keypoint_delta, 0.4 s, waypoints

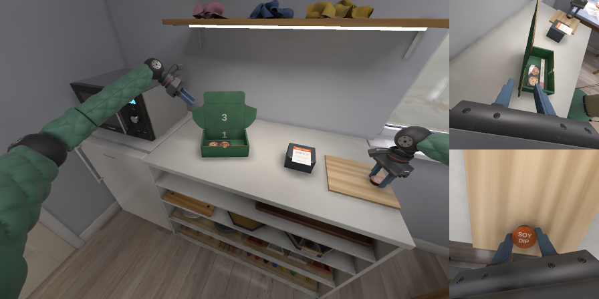R 638 532 464, 0 100 0, -1 0 100, 46. L -165 324 797, 71 71 0, 0 0 -100, 40. Base. Head 0 38. Camera 563, 0 62 78, 100 0 0

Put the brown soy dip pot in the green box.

R470426504500500505500500496 L500500500 E500501
